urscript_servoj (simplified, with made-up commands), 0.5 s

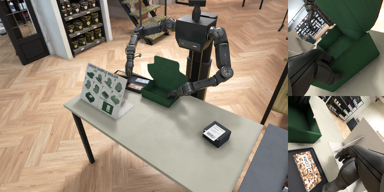R joints 36 69 -46 107 71 -43 -7, 522 -296 130, 15 -1 -99, 79 60 11, 70, tips 12 -2 104, 17 81 105, 3 81 105, -11 81 103, -23 80 90. L joints 45 35 -54 79 94 -66 -66, 518 108 49, 0 -14 -99, -1 99 -14, 4, tips 13 -31 104, 20 -47 105, 4 -48 105, -10 -49 102, -23 -51 92. Torso joints 754. Base. Camera 1535 723 1023, -59 -52 -62, -63 77 -5
right: servoj([0.6248, 1.2056, -0.8073, 1.8659, 1.2353, -0.7518, -0.1221])
right: rq_move(33)
right: set_thumb([0.012, -0.002, 0.104])
right: set_index([0.017, 0.081, 0.105])
right: set_middle([0.003, 0.081, 0.105])
right: set_ring([-0.011, 0.081, 0.103])
right: set_little([-0.023, 0.080, 0.090])
left: servoj([0.7780, 0.6065, -0.9370, 1.3743, 1.6423, -1.1500, -1.1591])
left: rq_move(243)
left: set_thumb([0.013, -0.031, 0.104])
left: set_index([0.020, -0.047, 0.105])
left: set_middle([0.004, -0.048, 0.105])
left: set_ring([-0.010, -0.049, 0.102])
left: set_little([-0.023, -0.051, 0.092])
set_torso([0.754])
set_base([0.000, 0.000, 0.0000])

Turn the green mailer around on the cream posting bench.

right: servoj([0.4487, 1.3783, -0.6765, 1.8987, 0.7778, -0.7694, 0.7984])
right: set_ring([-0.011, 0.081, 0.102])
right: set_little([-0.023, 0.082, 0.089])
left: servoj([0.7780, 0.6060, -0.9369, 1.3732, 1.6424, -1.1496, -1.1594])
left: rq_move(255)
left: set_thumb([0.017, -0.058, 0.090])
left: set_index([0.016, -0.031, 0.098])
left: set_middle([0.004, -0.040, 0.101])
left: set_ring([-0.010, -0.048, 0.101])
left: set_little([-0.023, -0.050, 0.091])
set_base([0.000, 0.000, -0.0003])
